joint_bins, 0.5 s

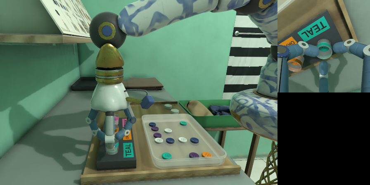R joints -37 64 -35 57 33 68 -30, 632 226 859, 0 0 -100, 81 59 0, 31, tips 0 -18 132, 23 13 136, -23 13 136. Torso joints 524. Base. Camera 570 592 1092, 0 -96 -28, -100 0 2

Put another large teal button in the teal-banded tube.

116 120 116 144 132 129 140 45 127 126 128 122 124 125 133 126 125 128 128 128 128
